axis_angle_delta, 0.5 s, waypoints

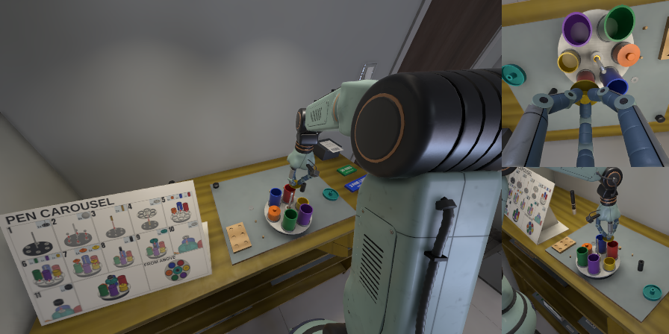R 430 -170 193, 1 0 -100, 62 78 1, 9, tips 0 -13 146, 10 6 146, -11 7 146. Base. Camera 50 177 649, 72 -30 -62, -38 -93 0

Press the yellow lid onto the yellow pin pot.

position: -3.2 -3.5 -6.6; rotation: 0.05 1.00 -0.09 0.5; gripper: 1.0; thumb: 0.0 2.0 -1.2; index: -2.5 -1.5 -1.9; middle: 2.5 -1.5 -1.9
base: 0.0 0.0 0.0
